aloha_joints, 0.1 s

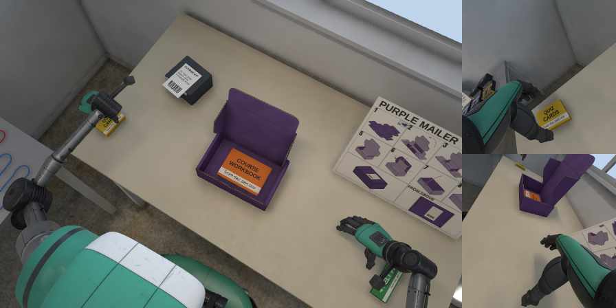R joints 45 85 -44 94 120 -67 -57, 441 -391 84, -11 6 -99, 53 85 -1, 96, tips 15 -18 120, 21 111 121, 4 112 122, -13 111 119, -28 109 99. L joints 30 56 -14 103 21 -108 86, 484 481 81, 1 2 -100, -19 -98 -2, 83, tips 15 2 124, 21 -95 126, 4 -95 126, -13 -96 122, -27 -97 106. Torso joints 240. Base. Camera 161 -154 1197, 31 17 -93, 45 -89 -1
[0.519, 0.971, -0.245, 1.791, 0.358, -1.887, 1.501, 0.86, 0.015, 0.002, 0.124, 0.021, -0.095, 0.126, 0.004, -0.095, 0.126, -0.013, -0.096, 0.122, -0.027, -0.097, 0.106, 0.785, 1.486, -0.773, 1.638, 2.097, -1.172, -1.002, 1.00, 0.015, -0.018, 0.120, 0.021, 0.111, 0.121, 0.004, 0.112, 0.122, -0.013, 0.111, 0.119, -0.028, 0.109, 0.099, 0.240, 0.000, 0.000, 0.000]

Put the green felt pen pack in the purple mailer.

[0.519, 0.971, -0.245, 1.792, 0.357, -1.887, 1.501, 0.86, 0.015, 0.002, 0.124, 0.021, -0.095, 0.126, 0.004, -0.095, 0.126, -0.013, -0.096, 0.121, -0.027, -0.096, 0.106, 0.786, 1.449, -0.749, 1.427, 2.156, -1.357, -1.307, 1.00, 0.015, -0.018, 0.120, 0.021, 0.111, 0.121, 0.005, 0.111, 0.122, -0.012, 0.111, 0.119, -0.028, 0.110, 0.099, 0.240, 0.000, 0.000, 0.000]
